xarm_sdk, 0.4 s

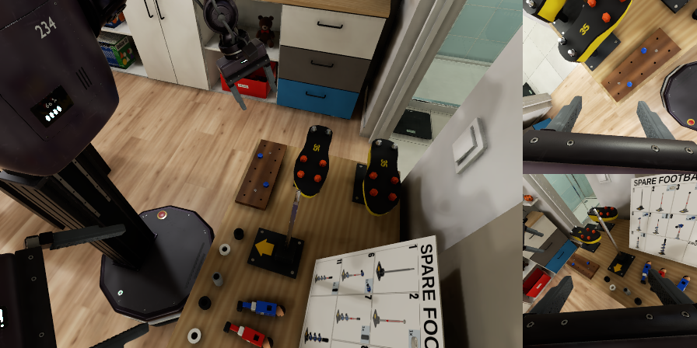R 369 -240 335, 53 64 -56, 56 -76 -32, 110. L 401 260 238, 36 3 -93, -73 -61 -30, 80. Base. Camera 551 -282 669, -15 57 -81, 97 25 0
right.set_servo_cartesian([369.1, -240.2, 334.6, -149.8, -49.7, 12.8])
right.set_gripper_position(850)
left.set_servo_cartesian([401.2, 260.1, 237.7, -162.4, -11.4, -53.5])
left.set_gripper_position(620)
base.move(0.0, 0.0, 0.0)

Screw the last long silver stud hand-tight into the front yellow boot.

right.set_servo_cartesian([369.8, -240.2, 334.5, -149.9, -49.7, 12.8])
left.set_servo_cartesian([394.2, 259.1, 237.6, -161.6, -12.4, -52.0])
base.move(0.1, -0.1, 0.0)
